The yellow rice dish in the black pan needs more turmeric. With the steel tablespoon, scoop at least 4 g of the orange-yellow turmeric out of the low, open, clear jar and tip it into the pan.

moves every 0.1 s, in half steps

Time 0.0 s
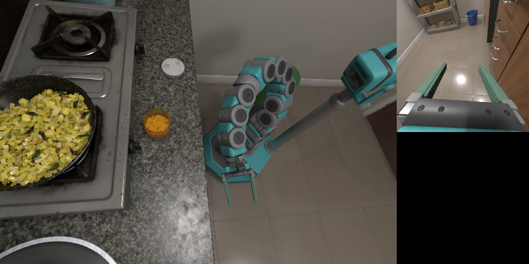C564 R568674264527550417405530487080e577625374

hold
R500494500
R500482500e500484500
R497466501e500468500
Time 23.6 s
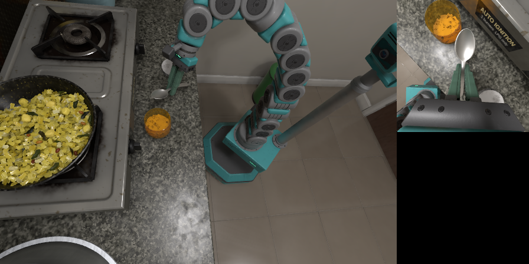C564 R498634349477593472429504570008e573580367

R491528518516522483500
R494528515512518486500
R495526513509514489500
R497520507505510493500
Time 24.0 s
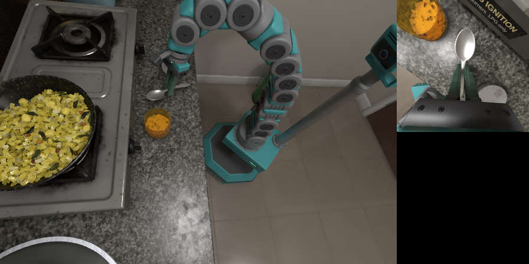C564 R496640352485598484440504580008e566582361

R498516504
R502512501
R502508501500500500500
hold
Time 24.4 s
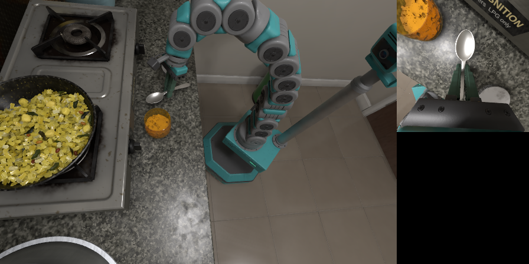C564 R496644353486598485442504581008e565582360

hold
R500500500500500500536
hold
hold
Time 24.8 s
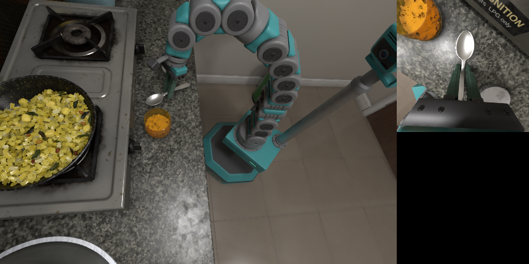C564 R496644353486598486442504581017e565582360

hold
hold
hold
hold
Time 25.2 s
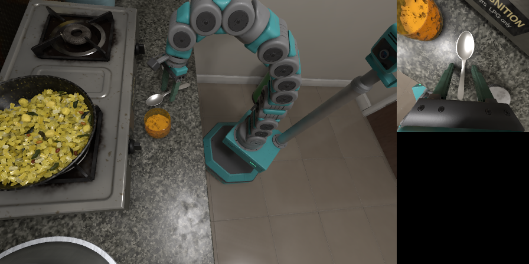C564 R496643352486598486442504581043e565582360

hold
R501500503499500502500
R503498503498500506500
R505496504494500508500
R510490508490500513500
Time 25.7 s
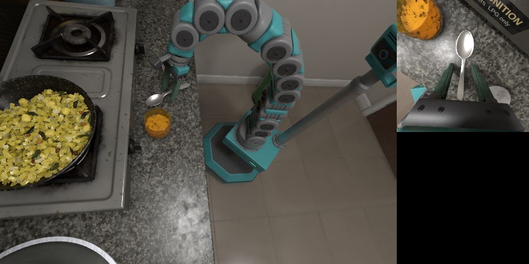C564 R496643353482597483442503581044e568582361

R516486513487498521500
R525484519482498527500
R528480522481500531500
R531484524481500531500
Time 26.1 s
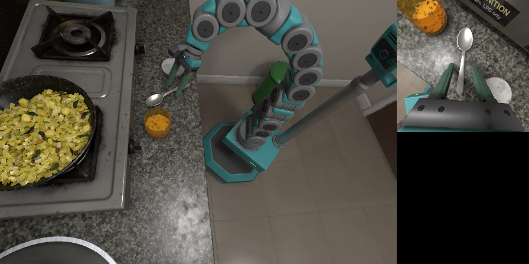C564 R501640357465589471441502581044e586581371

R533486524481498531500
R531486524482498529500
R527488520486500524500
R519490512491500518500
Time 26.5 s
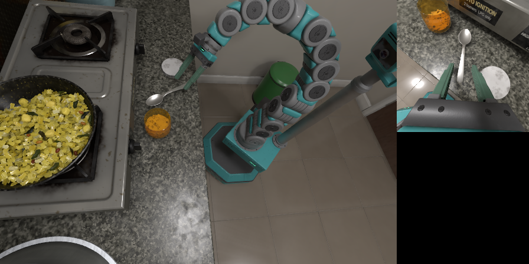C564 R508637362447574460440500580044e605587384

R510494508494500510500
R503498503
hold
hold
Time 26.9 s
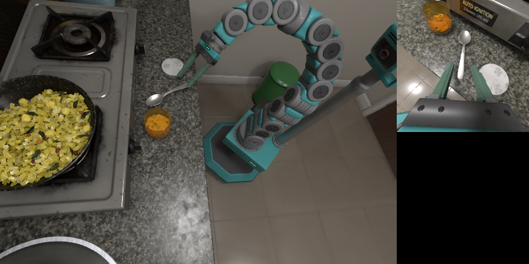C564 R509636363443571457440500580044e609589387

R498500499
hold
hold
R498500499
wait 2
R493504495500502500500
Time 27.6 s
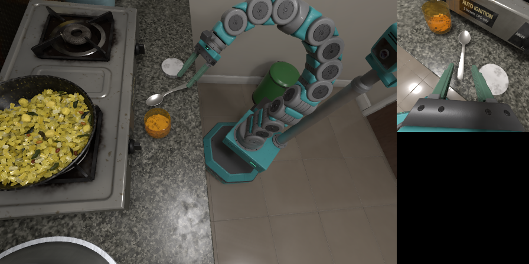C564 R509636363443571458440500580044e609589387

R489510489500504500500
R485516485500504500500
R483520482500506500500
R485520485
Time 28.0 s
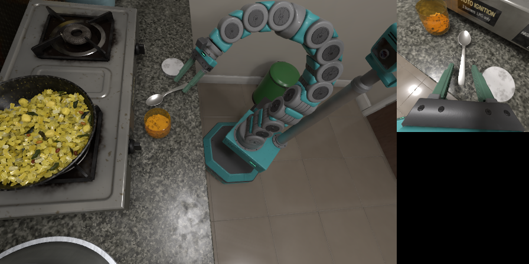C564 R506640360442571460443500582044e607589385

R487518490
R492514494500502500500
R495510496
hold
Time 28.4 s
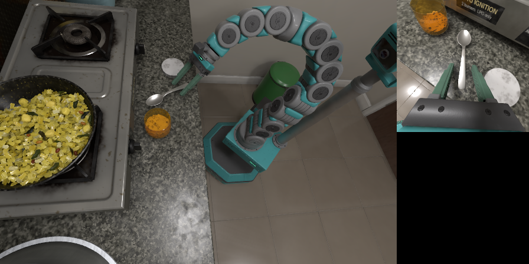C564 R504643359441571460444500583044e606589384

hold
R498502499500500500460
R498502499500500500460
R498502499500500500460
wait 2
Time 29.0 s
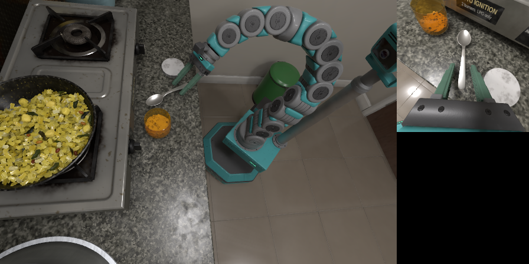C564 R504643359441570460444500583034e606590384

R498502499500500500461
hold
R498502499
hold
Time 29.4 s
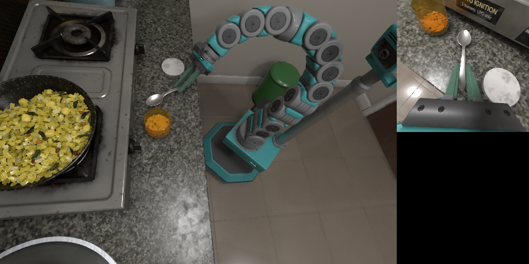C564 R504643359441570460444500583014e606590384

hold
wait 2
R498494499503498499500
R499486502507496499500
R498472504511494500500
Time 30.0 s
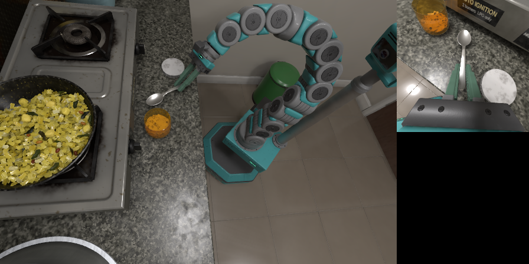C564 R504641359442572462442497582014e605588383

R500458506514492502500
R497444507521490502500
R498440506523488501500
R494436504527484502500
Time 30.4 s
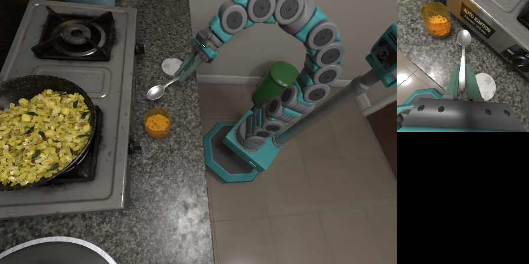C564 R504628361445577469436484575014e604583378

R496440500532482502500
R495446491532482502500
R493452484532482502500
R493466480532482502500
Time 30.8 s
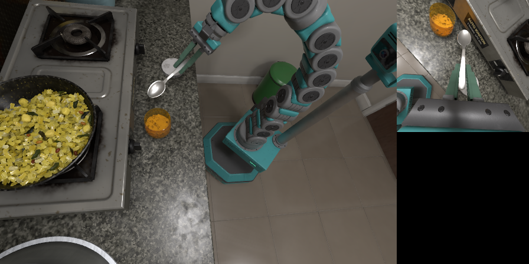C564 R503616359447582481427466559014e599577369

R491476475533482503500
R492478473533482503500
R492476471532484502500
R493478469532484502500
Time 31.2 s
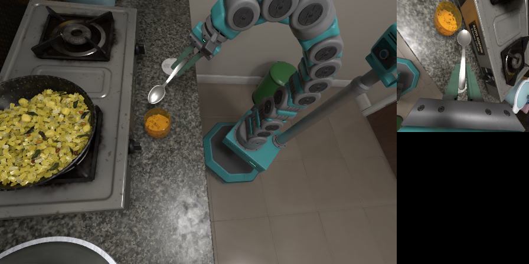C564 R502612352447585496421452539014e595575358

R492480467532482502500
R493478465532482502500
R493480465532482502500
R492482467530484501500
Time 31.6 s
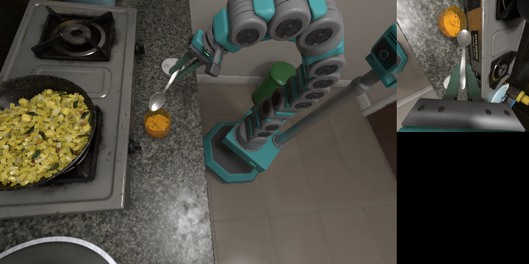C564 R500607345445583509418444515014e593575346

R493484469525486502500
R497488475521488502500
R499490480517490501500
R499492487511494500500
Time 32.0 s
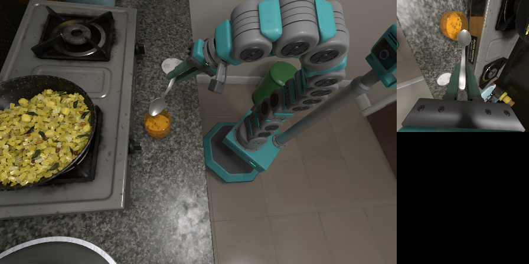C564 R500605339444581517418443499014e591576338

R499496493506496500500
R499496497
hold
hold
hold
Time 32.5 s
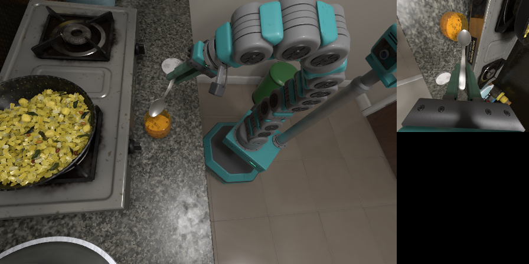C564 R500604338443580518418443497014e591576336

hold
hold
R501500503
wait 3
R497506501502500501500
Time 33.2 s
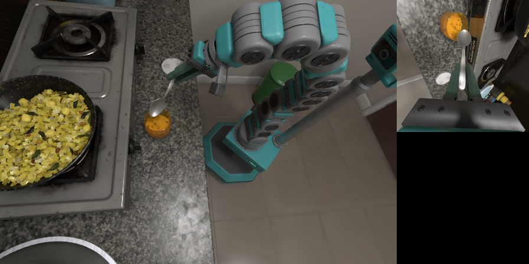C564 R500604338443580518418443497014e591576336

R496514500503500499500
R496526498503502497500
R493534497503502497500
R492532494503502497500
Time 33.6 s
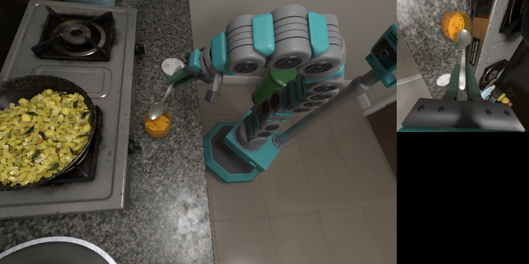C564 R499610338444581521417444496014e591578334

R492528494503502497500
R492524494503502497500
R493520495
R495518496499498497500
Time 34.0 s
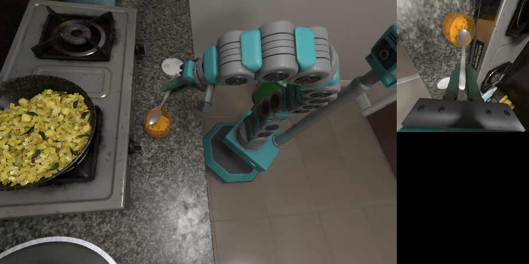C564 R497615336446581523416445496014e590580331

R496514498498496499500
R496510500496494500500
R498506499496494500500
R496506498496494500500
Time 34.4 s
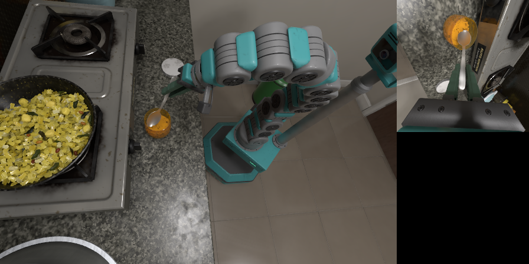C564 R496618336446582519416446494014e590580333

R496508498496494500500
R497510501494494500500
R499510502494494500500
R499510502494492500500
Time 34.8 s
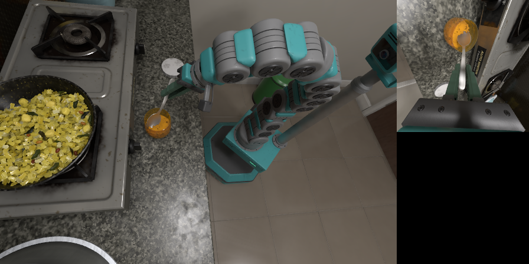C564 R495620335445582513417445493014e591579336

R500508500494492498500
R499506497493494497500
R499504497493496495500
R503502499494496493500
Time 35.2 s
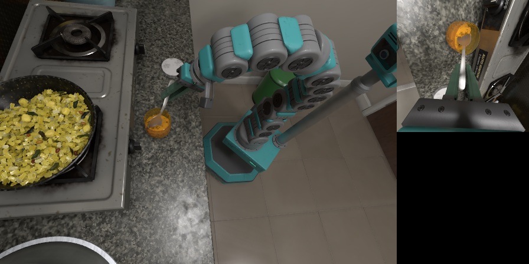C564 R496621335446584507416447491014e590579340

R503502497495496491500
R506502496494498489500
R508502497495500487500
R510498497495502485500
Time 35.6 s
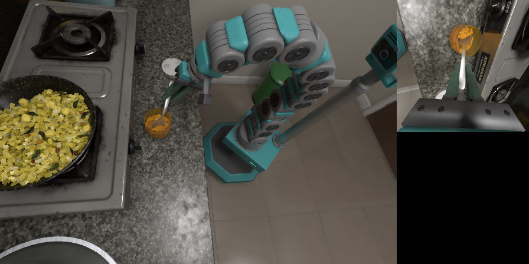C564 R497622334453588502412453492014e586578343

R509498499493504484500
R505502504485510483500
R503508510477514482500
R499506513471514486500
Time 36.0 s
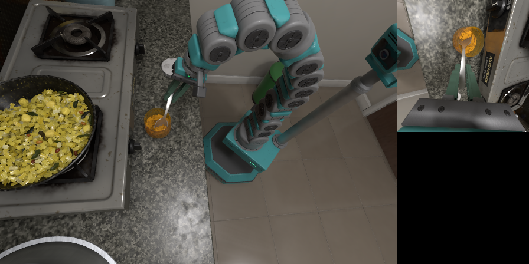C564 R498622335464593496407464503014e579577348

R501506513470516488500
R501508513469516487500
R501508513468514489500
R504508512467512491500
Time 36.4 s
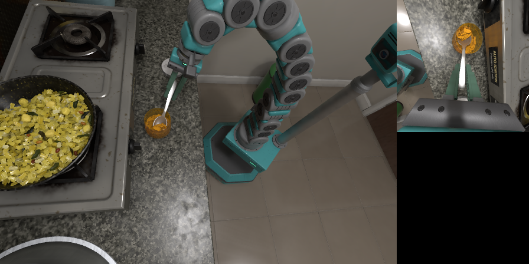C564 R498624338471593477405476521014e575578360

R505504513466510495500
R506500511465510496500
R511496511467512497500
R514492508470514499500
